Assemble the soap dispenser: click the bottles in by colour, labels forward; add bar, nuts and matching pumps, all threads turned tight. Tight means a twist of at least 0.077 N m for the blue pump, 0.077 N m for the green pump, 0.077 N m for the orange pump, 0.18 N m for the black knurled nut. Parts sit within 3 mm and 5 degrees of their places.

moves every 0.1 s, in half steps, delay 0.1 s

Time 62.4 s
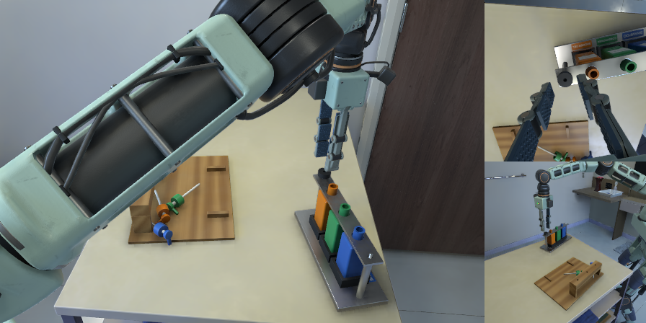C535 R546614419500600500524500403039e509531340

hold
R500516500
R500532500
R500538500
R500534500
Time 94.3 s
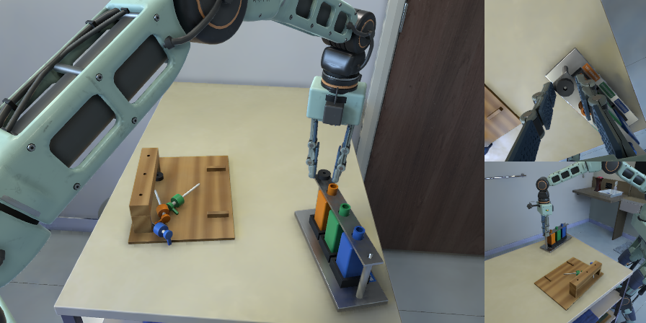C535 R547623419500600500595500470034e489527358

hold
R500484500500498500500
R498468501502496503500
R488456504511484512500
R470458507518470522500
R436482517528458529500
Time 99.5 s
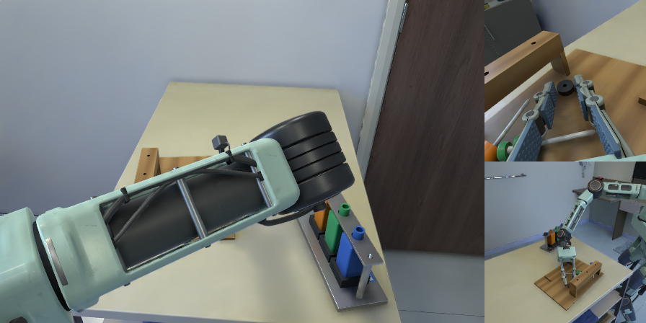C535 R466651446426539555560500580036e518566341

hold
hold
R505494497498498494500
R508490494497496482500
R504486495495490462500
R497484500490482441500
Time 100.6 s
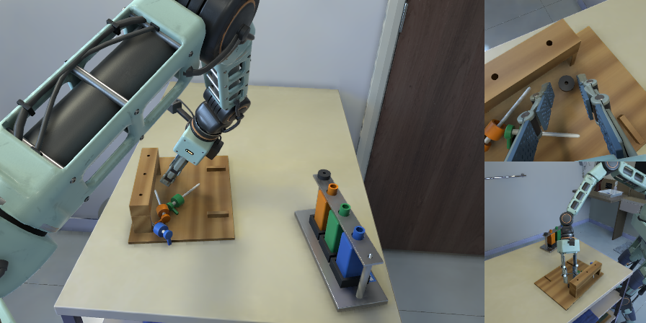C535 R464644447469592522519483597039e477524363

R485484513470464441500
R490490510476472456500
R494496505482482471500
R498498501490492485500
hold
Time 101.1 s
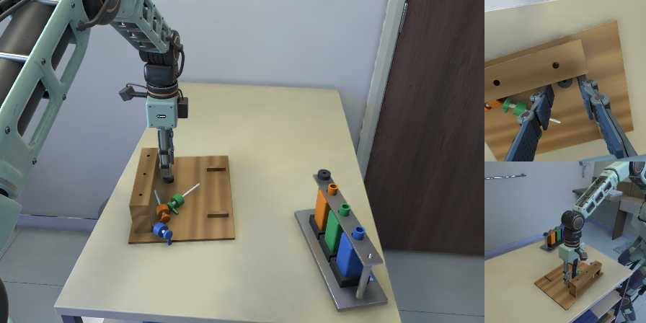C535 R462641449499600501494499600039e454528373

hold
hold
R500518500
R500532500
R500540500
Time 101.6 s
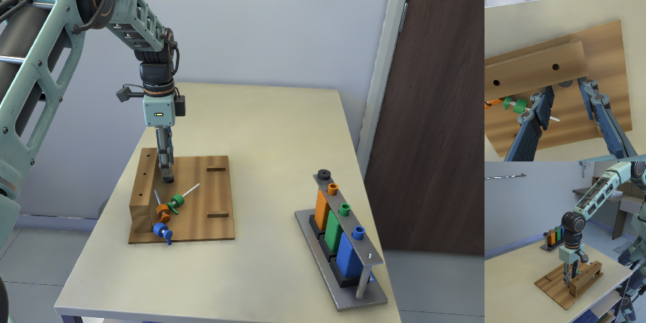C535 R462644449500600500494500600039e453530374

R500534500503500500500
R499522498
hold
hold
R501498502500500500476
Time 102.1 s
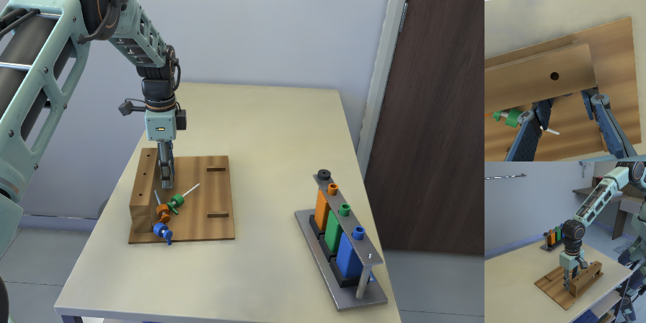C535 R461649449500600501494499600039e454532374

hold
R500500500
hold
hold
hold
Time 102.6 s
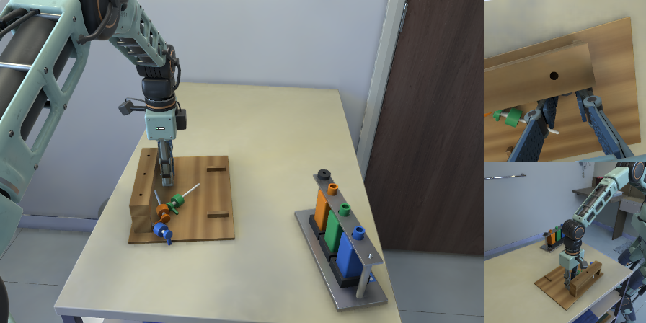C535 R462649449500600501494499600025e454532375

hold
hold
R500488500500498500500
R502474499500496500500
R505466497500486500500
R513466488498474501500
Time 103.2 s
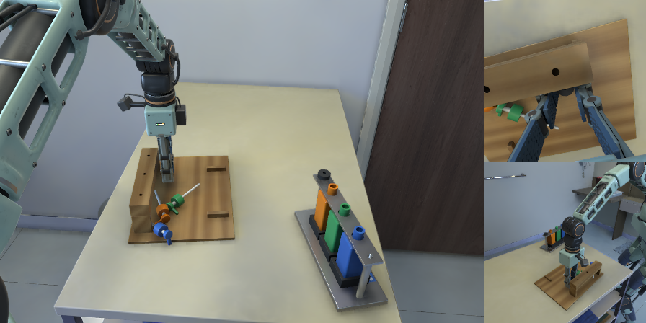C535 R462645449500600501489499599025e454529373

R533466471498456501500e536464474
R553466454500438500500e553454464
R575470436500426500500
R588472424498418501500
R594474418498412501500
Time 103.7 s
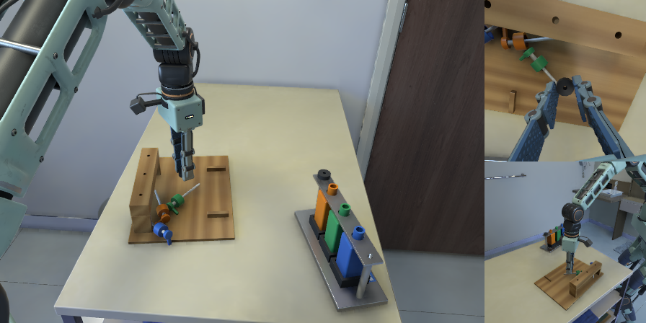C535 R478636435500600501436499577025e468517362

R595472417500410500500
R594474418499412498500
R597474418497412500500
R595474420497412500500
R594474418498410501500
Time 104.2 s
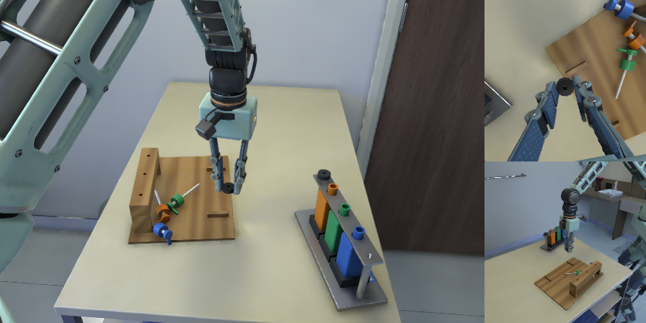C535 R506628410500600501400500497025e486507343

R594474418500412500500
R595474417500410500500
R597472418500410500500e552496418
R595474420499412498500e549502421
R595474420499412498500
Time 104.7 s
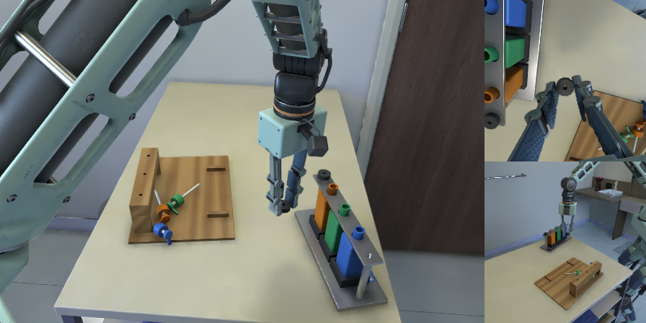C535 R529622390500600501429501430025e500505321

R594474418500410500500
R592476419500412500500
R588480424500416500500
R572492439499426498500
R553504454499436498500
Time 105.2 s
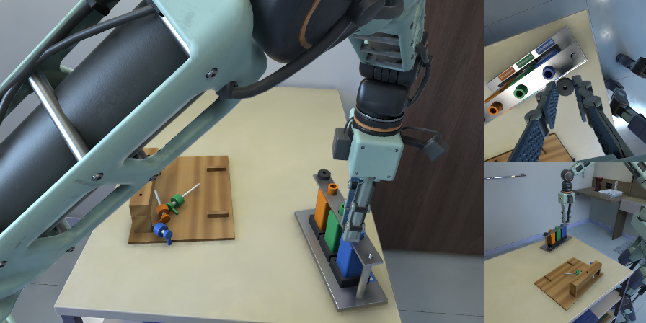C535 R552616369500600501499501400025e509509303

R530514473499454498500
R513518488500472500500
R505514497500486500500
R500510500
hold
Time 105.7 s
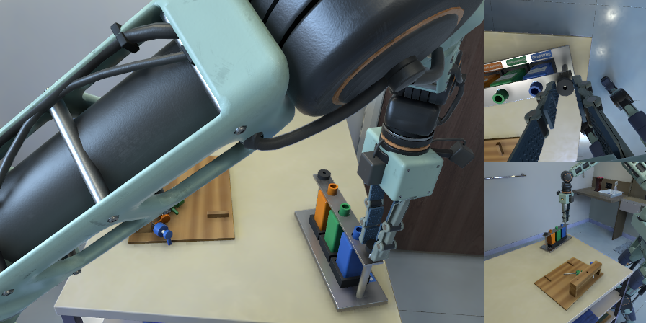C535 R557620365500600500524500403025e512512300

hold
hold
R500502500
R500504500
hold
hold
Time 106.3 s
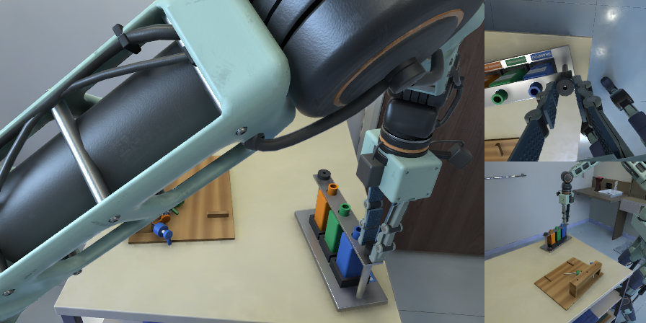C535 R557620365500600500523500403025e512512300

hold
R500504500
R500506500
R500510500
R500510500
hold
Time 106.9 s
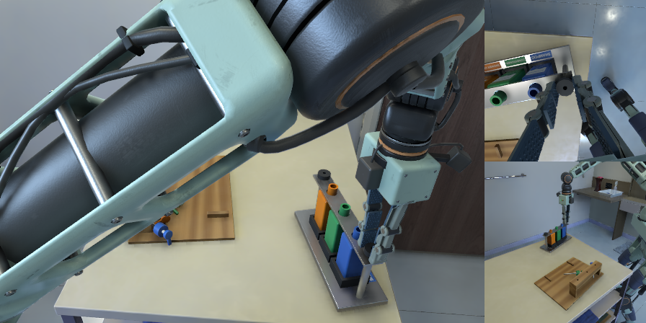C535 R556622365500600500523500403025e513513300

R500502500
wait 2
R500502500500550500506
R501502502500598500500
R501502502499616498500
R501502502499618498500
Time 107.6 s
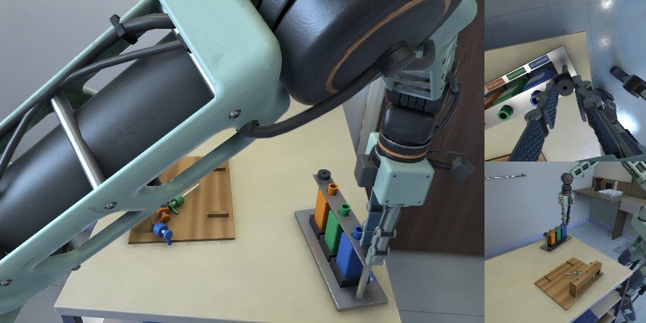C535 R556622365500600500478500403025e510510304

R501502502500618500500e481486526
R501502502500620500500
R501502502498618501500
R500502500498618501500
R500502500500618500500
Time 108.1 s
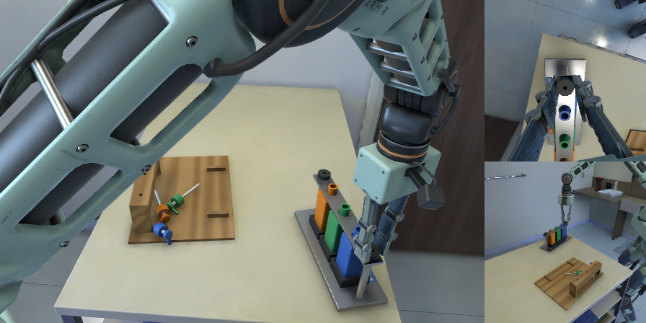C535 R557622366500600500401500487025e504506312

R500502500500618500500
R500502500498618501500
R500502500498618501500
R500502500500616500500
R500502500500618500500e485496523
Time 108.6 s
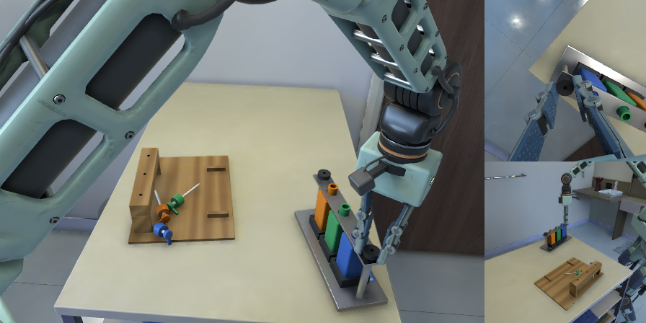C535 R557622366500600501443500582025e499504320

R500502500500620500500
R500502500500618500500
R500502500500620500500
R500502500500618500500
R500502500500618500500
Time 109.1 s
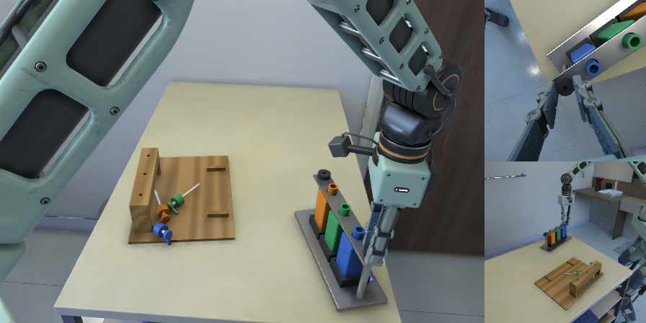C535 R557622365501600501539499592025e494503328

R500502500500618500500
R500502500500620500500
R500502500500618500500
R500502500500618500500
R500502500500618500500e484506526
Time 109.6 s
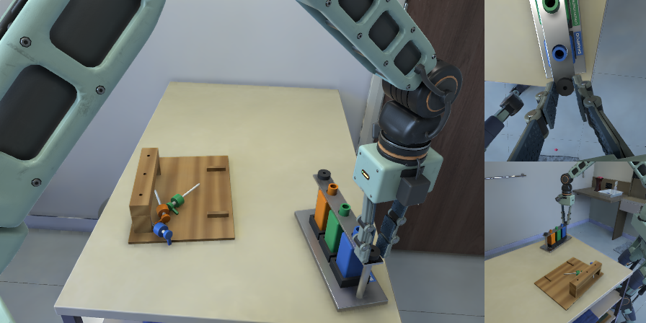C535 R557622365501600501600499508025e488504336

R500502500498618501500
R500502500498612501500
R501500502500568500500
R501500502500524500500
hold
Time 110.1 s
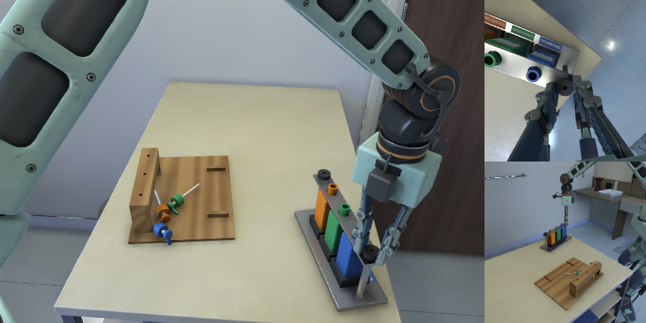C535 R557622365501600500571500429025e485506341

hold
R500500500500498500510
R500500500500490500507
R500500500500454500500
R502498499500414500500
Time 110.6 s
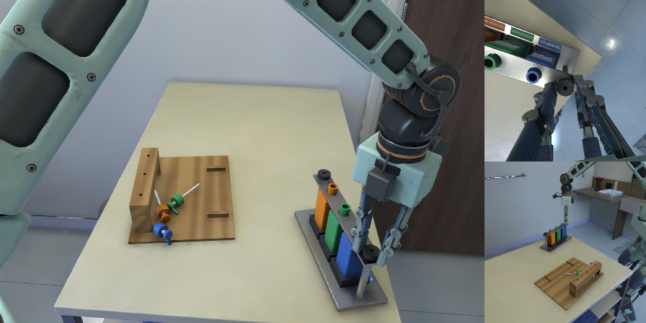C535 R557622366501600500580500440033e486506340

R503498500500394500500
R500500500500390500500
R498500501500390500500
R500500500500390500500
R500500500500388500500
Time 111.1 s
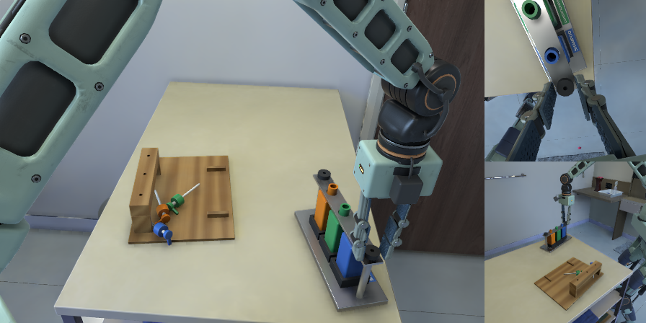C535 R557622366501600500596499527033e490504333

R500500500501390502500
R500500500501390502500e523498464
R502500499500390500500
R500500500500390500500
R498500501500388500500
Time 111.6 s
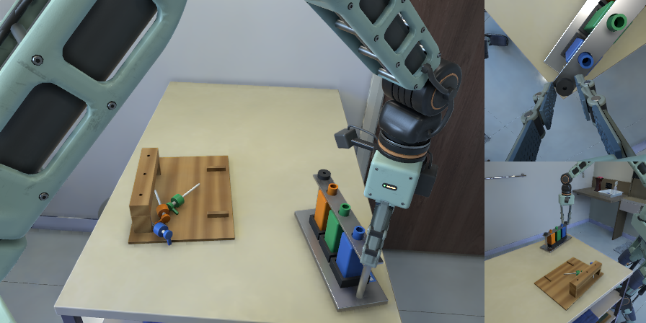C535 R557622366501600500526499596033e495503325

R500502500500388500500
R502502499501390502500
R500500500501390502500
R500500500500390500500
R498500501500388500500
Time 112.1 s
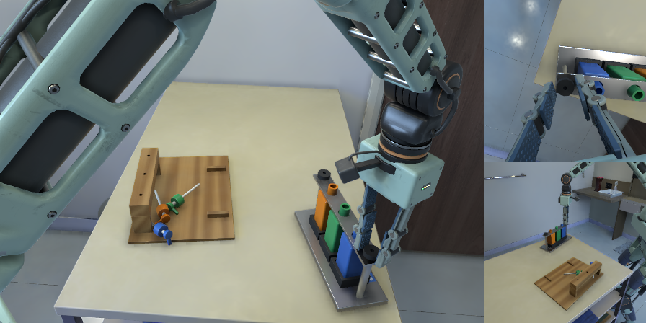C535 R557622366500600501431500572033e500504318

R500500500500388500500
R500500500500388500500
R499500498500390500500e522510469
R500500500500390500500
R500500500500390500500
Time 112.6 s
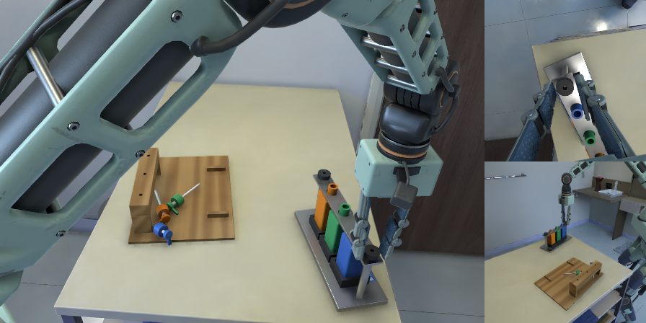C535 R557622366500600500403500477033e506507310

R498502501500388500500
R500500500500388500500
R500500500501390502500
R500500500501388502500
R500500500500390500500
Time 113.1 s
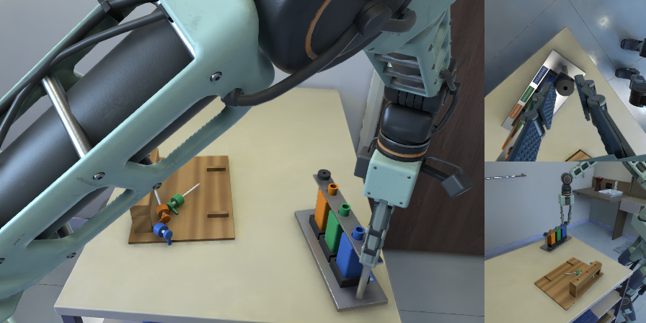C535 R557622366500600500481500402033e511511303

R499500498500396500490e519520472
R500500500502438499500
R500502500500486500500
R500500500500544500500
R500500500500588500500
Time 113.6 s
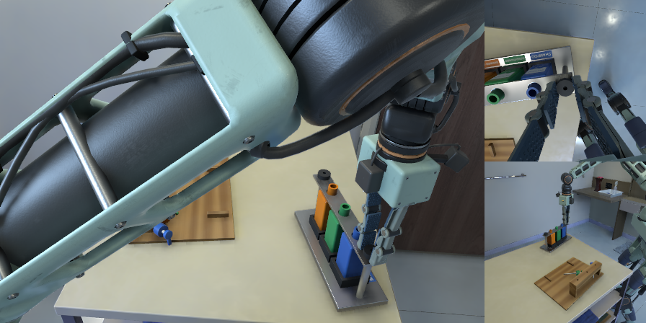C535 R557622365500600500516500401024e513513301

R500500500500608500500
R500500500500612500500
R500500500500612500500
R500500500500612500500
R500500500498612501500e483490524
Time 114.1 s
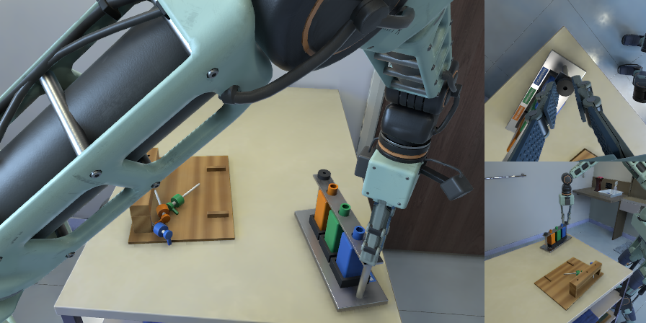C535 R557622365500600501424500435024e507508308

R500500500498610501500
R500500500500610500500
R500500500499610498500
R500500500497612500500
R500500500498612501500
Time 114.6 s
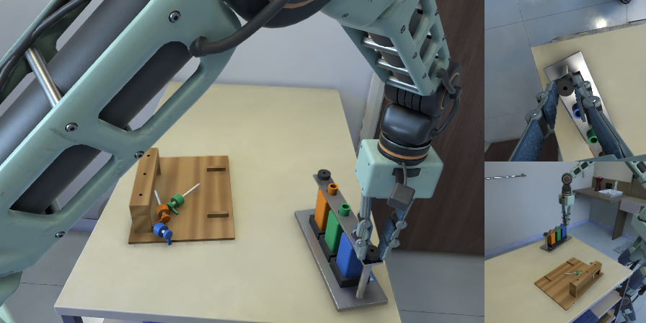C535 R557622365500600501402500522024e502505315

R500500500500610500500
R500500500500610500500
R500500500500610500500
R500500500500612500500
R500500500500612500500e486498525
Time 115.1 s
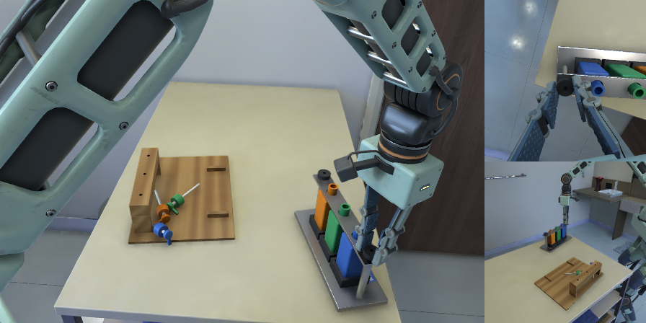C535 R557622365500600501479499598024e497503323

R500500500498610501500
R500500500500610500500
R500500500499612498500
R500500500499612498500
R500500500500610500500
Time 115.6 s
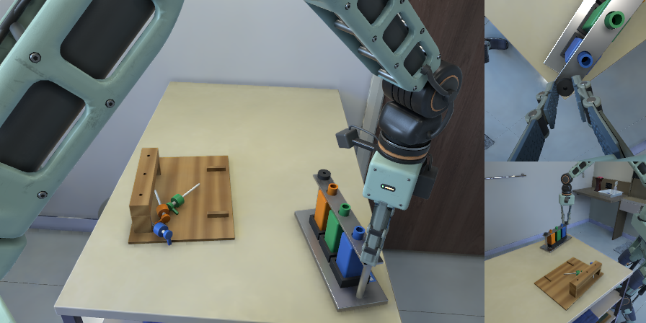C535 R557622366501600501574499568024e492503330

R500500500500610500500
R500500500500612500500
R500500500500612500500e486506525
R500500500498610501500
R500500500498610501500
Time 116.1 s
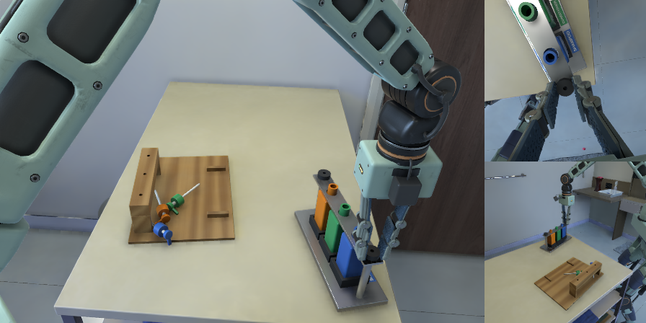C535 R557622366501600501598499481024e488505337

R500500500499604498500
R500500500499566498500
R500500500500524500500
hold
hold
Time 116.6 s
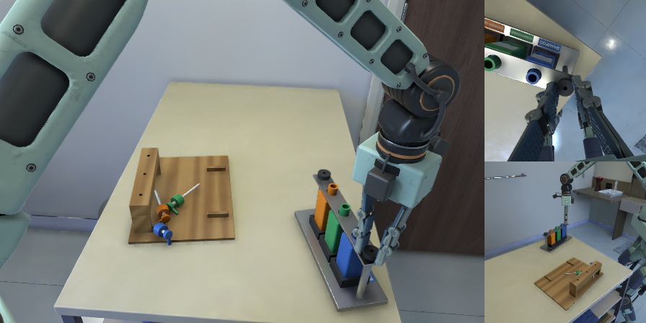C535 R557622366501600500570500429024e485506341

R500500500500498500508
R500500500500490500500
R500500500500452500500
R500500500500414500500
R500500500500394500500
